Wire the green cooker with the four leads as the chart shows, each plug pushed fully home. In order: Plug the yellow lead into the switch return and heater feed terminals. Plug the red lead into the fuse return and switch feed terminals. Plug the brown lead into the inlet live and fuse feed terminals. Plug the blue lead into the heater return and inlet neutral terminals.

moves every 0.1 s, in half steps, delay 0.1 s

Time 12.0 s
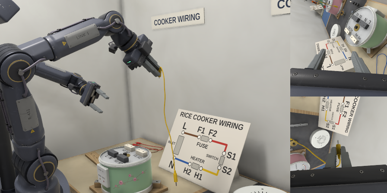C510 R510520513561572532538438568010e415503450 L451563595566545439453587513063e352502596

R447446564470476485500 L516504480525528487500
R443452569470476485500 L516504480525528487497
R443462569472476487500 L516502480525528487500
R441466569472478487500 L514502480524528485497
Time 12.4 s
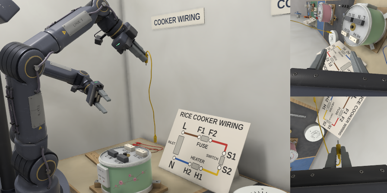C510 R500509527564572527518451585010e420502455 L455564591557551435466586538057e356503600

R440472571470478487500 L514502480522528485500
R438474574470476487500 L514502482522528485496
R441480569471476489500 L516504482522528485500
R450484558471478489500 L516504480522528485500
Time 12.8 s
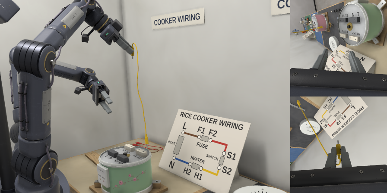C510 R487503542566572523500470595010e425501465 L458565588549556434485581557050e360504604

R459488547471478489500 L514504480522528485500
R466492538471476489500 L514502480522530483500
R473494529475480491500 L516502480522530483500
R480496520481486494500 L516504480520530484500
